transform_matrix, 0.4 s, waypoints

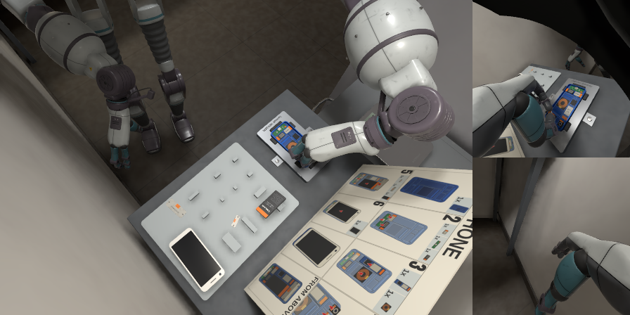R 337 -122 573, 1 1 -100, 82 -57 0, 119, tips 21 -14 152, 30 130 154, 6 130 154. L 677 317 874, -8 0 -100, 16 99 -1, 0, tips 24 -44 133, 27 -72 136, 9 -56 79. Base. Camera 832 25 1482, -33 19 -93, 38 92 5
right matrix: 0.568 0.823 0.005 0.337 0.823 -0.568 0.006 -0.122 0.008 0.001 -1.000 0.573; gripper: 0.119; thumb: 0.021 -0.014 0.152; index: 0.030 0.130 0.154; middle: 0.006 0.130 0.154
left matrix: -0.984 0.155 -0.083 0.677 0.155 0.988 0.002 0.317 0.083 -0.011 -0.997 0.874; gripper: 0.000; thumb: 0.024 -0.044 0.133; index: 0.027 -0.072 0.136; middle: 0.009 -0.056 0.079
base: 0.000 0.000 0.000

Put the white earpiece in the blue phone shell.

right matrix: 0.568 0.823 0.006 0.338 0.823 -0.568 0.007 -0.122 0.009 0.000 -1.000 0.573; middle: 0.006 0.130 0.155
left matrix: -0.769 0.634 -0.079 0.673 0.632 0.773 0.052 0.322 0.094 -0.010 -0.996 0.874; thumb: 0.025 -0.048 0.131; index: 0.028 -0.067 0.133
